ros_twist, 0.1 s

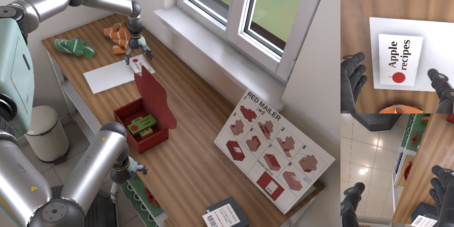R 396 -253 200, 6 6 -100, 71 70 9, 118, tips 0 -68 145, 23 67 147, 0 67 147, -23 67 147. L 533 568 62, 1 -1 -100, -96 -27 0, 110, tips 0 64 145, 23 -63 147, 0 -63 147, -23 -62 147. Base. Camera 437 -785 1176, 13 64 -76, 98 -20 0

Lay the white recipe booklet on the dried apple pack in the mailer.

right_twist: {linear: {x: 0.000, y: 0.000, z: 0.000}, angular: {x: 0.00, y: 0.00, z: 0.00}}
right_gripper: {position: 0.117}
right_thumb: {thumb_x: 0.000, thumb_y: 0.000, thumb_z: 0.000}
right_index: {index_x: 0.000, index_y: 0.000, index_z: 0.000}
right_middle: {middle_x: 0.000, middle_y: 0.000, middle_z: 0.000}
right_ring: {ring_x: 0.000, ring_y: 0.000, ring_z: 0.000}
left_twist: {linear: {x: -0.004, y: 0.001, z: -0.094}, angular: {x: 0.00, y: 0.05, z: 0.04}}
left_gripper: {position: 0.110}
left_thumb: {thumb_x: 0.000, thumb_y: 0.000, thumb_z: 0.000}
left_index: {index_x: 0.000, index_y: 0.000, index_z: 0.000}
left_middle: {middle_x: 0.000, middle_y: 0.000, middle_z: 0.000}
left_ring: {ring_x: 0.000, ring_y: 0.000, ring_z: 0.000}
cmd_vel: {linear: {x: 0.000, y: 0.000}, angular: {z: 0.00}}
